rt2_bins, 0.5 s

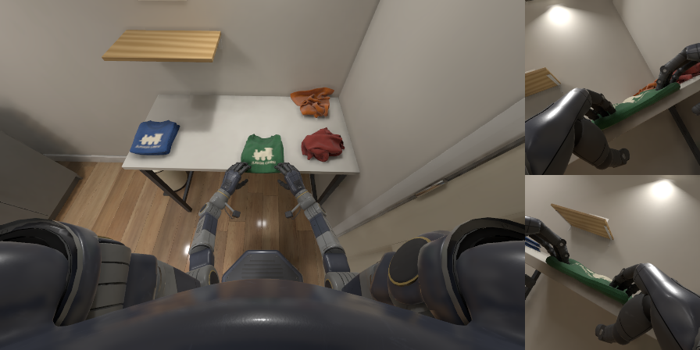R 508 -76 -8, 67 50 -55, 54 18 82, 60, tips 15 9 125, 21 85 126, 4 83 126, -12 83 121, -28 82 109. L 509 71 -6, 66 -51 -55, -54 18 -82, 58, tips 15 -10 125, 21 -82 126, 4 -84 125, -13 -82 122, -27 -82 109. Base. Head 0 60. Camera 99 0 696, 50 0 -87, 0 -100 0

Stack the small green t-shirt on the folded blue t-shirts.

0 129 128 133 128 128 128 134 128 133 128 128 122 128 128 122 128 128 123 128 128 123 128 128 128 133 128 128 128 140 128 123 128 128 133 128 128 133 128 128 135 128 128 133 128 128 128 128 128 128
